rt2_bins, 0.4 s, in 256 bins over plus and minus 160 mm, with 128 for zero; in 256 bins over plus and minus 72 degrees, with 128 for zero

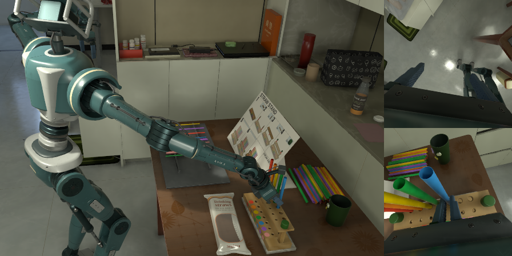R 428 -780 898, 56 -32 -77, -49 -87 1, 10. L 353 440 1096, 0 0 -100, 0 -100 0, 110. Base. Camera -463 -1267 1766, 58 63 -52, 75 -66 4

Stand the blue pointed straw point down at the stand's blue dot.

0 128 128 127 128 128 128 237 128 128 128 128 128 128 0 128 128 128
